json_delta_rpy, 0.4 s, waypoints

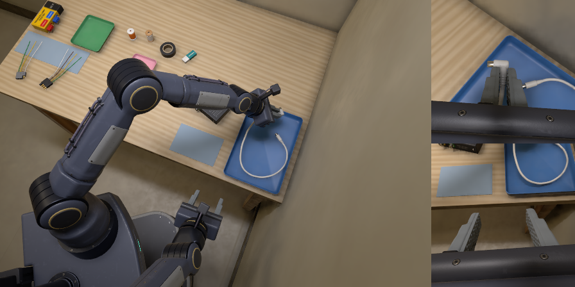R 408 130 950, 40 59 -70, 82 -57 0, 60. L 702 359 879, 68 -4 -73, -6 -100 0, 9. Camera 397 18 1792, 8 30 -95, 97 -26 0

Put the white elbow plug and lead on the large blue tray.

{"right": {"position": {"x": -0.1, "y": 0.1, "z": 0.0}}, "left": {"position": {"x": -6.4, "y": -7.6, "z": -61.2}, "rotation": {"roll": -0.1, "pitch": -0.1, "yaw": 0.7}, "grip": 0.00}}
